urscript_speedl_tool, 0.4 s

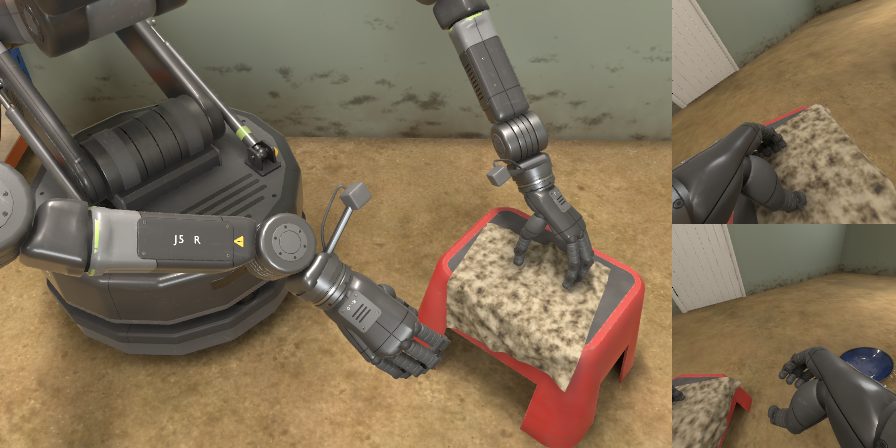R 91 707 517, 54 77 35, 55 0 -84, 41, tips 15 19 124, 21 75 125, 4 74 125, -13 75 122, -28 77 109. L 321 867 751, -13 96 -23, -79 4 61, 71, tips 18 -4 125, 21 -91 126, 4 -91 125, -13 -89 121, -28 -92 108. Camera 1103, -2 71 71, 100 3 0

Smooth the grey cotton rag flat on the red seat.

speedl(in_tool([0.000, 0.000, 0.000, 0.00, 0.00, 0.00]), a=5) # right
rq_move(147) # right
set_thumb([0.000, 0.000, 0.000]) # right
set_index([0.000, 0.000, 0.000]) # right
set_middle([0.000, 0.000, 0.000]) # right
set_ring([0.000, 0.000, 0.000]) # right
set_little([0.000, 0.000, 0.000]) # right
speedl(in_tool([-0.056, -0.018, -0.012, -0.04, 0.01, 0.14]), a=5) # left
rq_move(70) # left
set_thumb([0.000, 0.010, -0.003]) # left
set_index([0.000, 0.000, 0.000]) # left
set_middle([0.000, 0.000, 0.000]) # left
set_ring([0.002, 0.007, 0.002]) # left
set_little([0.000, 0.008, 0.002]) # left
